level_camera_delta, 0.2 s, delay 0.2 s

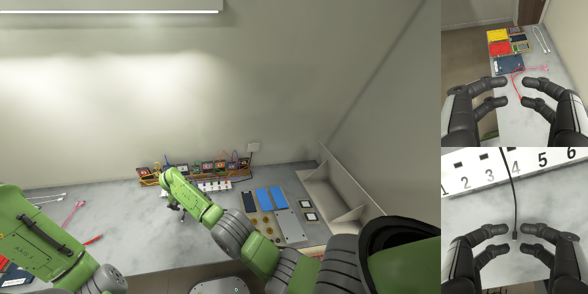R -193 750 332, 0 100 0, 100 0 -9, 17, tips 19 -16 131, 18 16 131, -18 16 131, -18 -16 131. L -630 485 148, -64 77 7, 11 0 99, 21, tips 18 18 131, 18 -18 130, -18 -18 131, -18 18 131. Base. Camera 812, 0 69 72, 100 0 0

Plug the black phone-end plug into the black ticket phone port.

R503537498500508500500t500500501i500500500m500500500r500500500 L501500500500500500499t500501501i500500500m500500500r500500500 B500500500
